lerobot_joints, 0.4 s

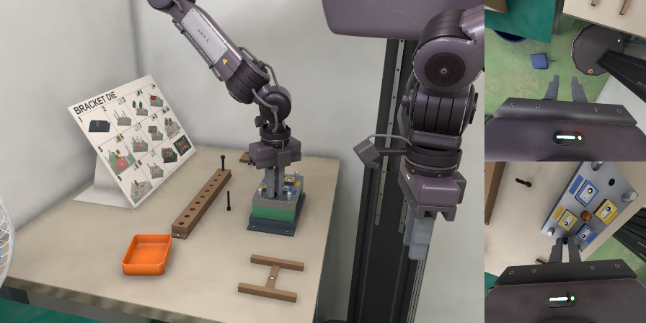R joints 41 67 -116 127 -26 -51 -122, 132 -217 93, 0 1 -100, -89 46 1, 11. L joints 87 37 -124 124 -60 -22 112, 299 139 185, 0 0 -100, -86 -50 0, 24. Torso joints 908. Camera 842 251 531, -72 -57 -39, -62 79 -1
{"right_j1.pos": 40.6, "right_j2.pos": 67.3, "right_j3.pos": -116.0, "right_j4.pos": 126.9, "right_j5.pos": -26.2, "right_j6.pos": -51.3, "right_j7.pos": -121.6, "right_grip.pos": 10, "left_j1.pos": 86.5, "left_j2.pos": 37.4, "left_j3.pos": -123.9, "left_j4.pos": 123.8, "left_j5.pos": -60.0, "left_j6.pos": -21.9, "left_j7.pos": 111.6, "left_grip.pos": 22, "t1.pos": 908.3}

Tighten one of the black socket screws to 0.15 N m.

{"right_j1.pos": 30.9, "right_j2.pos": 68.7, "right_j3.pos": -105.7, "right_j4.pos": 126.8, "right_j5.pos": -27.3, "right_j6.pos": -52.3, "right_j7.pos": -72.6, "right_grip.pos": 0, "left_j1.pos": 86.5, "left_j2.pos": 37.4, "left_j3.pos": -123.9, "left_j4.pos": 123.8, "left_j5.pos": -60.0, "left_j6.pos": -22.0, "left_j7.pos": 111.7, "left_grip.pos": 22, "t1.pos": 908.4}
